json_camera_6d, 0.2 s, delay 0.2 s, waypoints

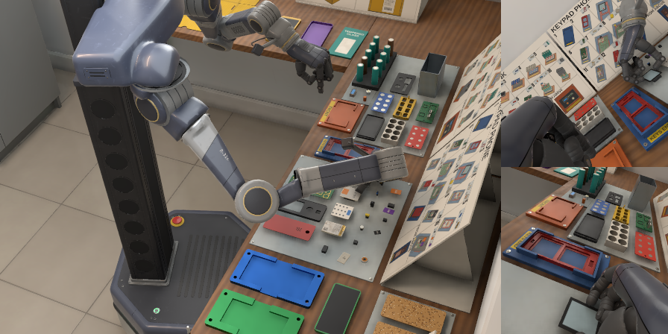R 280 35 1717, -28 58 76, 43 -63 64, 20, tips 16 22 107, 17 70 108, 6 44 73, -10 40 65, -22 39 58. L 185 -208 1822, 33 79 52, -79 -8 61, 0, tips 21 -44 80, 17 -48 125, 6 -44 74, -10 -40 66, -22 -38 59. Base. Camera 1992, -6 -72 -69
{"right": {"position": [0.280, 0.035, 1.717], "rotation": [-0.856, -0.513, 0.072, 0.433, -0.633, 0.641], "gripper": 0.020, "thumb": [0.016, 0.022, 0.107], "index": [0.017, 0.070, 0.108], "middle": [0.006, 0.044, 0.073], "ring": [-0.010, 0.040, 0.065], "little": [-0.022, 0.039, 0.058]}, "left": {"position": [0.185, -0.208, 1.822], "rotation": [-0.525, 0.609, -0.595, -0.786, -0.079, 0.613], "gripper": 0.000, "thumb": [0.021, -0.044, 0.080], "index": [0.017, -0.048, 0.125], "middle": [0.006, -0.044, 0.074], "ring": [-0.010, -0.040, 0.066], "little": [-0.022, -0.038, 0.059]}, "base": [0.000, 0.000, 0.000]}

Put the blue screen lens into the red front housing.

{"right": {"position": [0.279, 0.027, 1.712], "rotation": [-0.857, -0.509, 0.078, 0.434, -0.633, 0.641], "gripper": 0.019, "thumb": [0.017, 0.023, 0.107], "index": [0.017, 0.072, 0.108], "middle": [0.006, 0.044, 0.074], "ring": [-0.010, 0.041, 0.066], "little": [-0.022, 0.039, 0.059]}, "left": {"position": [0.185, -0.208, 1.822], "rotation": [-0.514, 0.612, -0.601, -0.795, -0.078, 0.601], "gripper": 0.000, "thumb": [0.021, -0.044, 0.080], "index": [0.017, -0.048, 0.125], "middle": [0.006, -0.043, 0.075], "ring": [-0.010, -0.040, 0.067], "little": [-0.022, -0.038, 0.059]}, "base": [0.000, 0.000, 0.000]}
